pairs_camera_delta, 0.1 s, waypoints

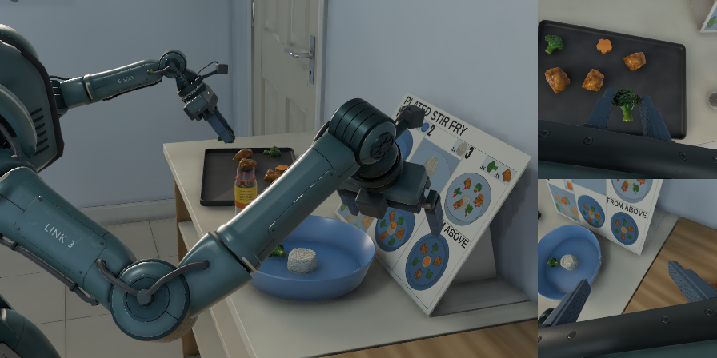R 175 51 937, 33 51 80, 85 21 -48, 110. L -99 -106 1603, 58 77 27, -4 36 -93, 37. Base. Camera 611, 1 -93 -37

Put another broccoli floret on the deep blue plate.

R: position x=-1 y=+0 z=+0 rotation rx=+0.3 ry=+0.0 rz=-0.3 | L: position x=+26 y=+3 z=-51 rotation rx=-0.1 ry=-0.3 rz=-0.6 grip=-4 | base forward=+0 left=+0 turn_left=+0.0
